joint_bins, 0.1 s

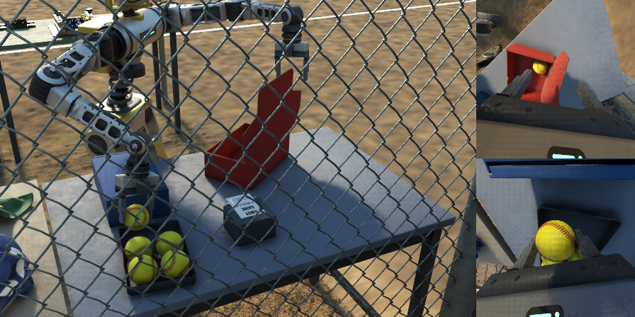R joints 89 87 -118 94 69 -63 51, 339 -562 83, 2 -28 -96, 57 79 -22, 70. L joints 98 18 -92 53 98 -89 -60, 598 128 295, 8 -10 -99, 99 -9 9, 90. Torso joints 459. Base. Camera 1006 -1621 926, -29 83 -47, 94 33 0

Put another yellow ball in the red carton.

130 128 133 140 127 122 140 147 128 128 128 128 128 128 128 208 128 128 128 128
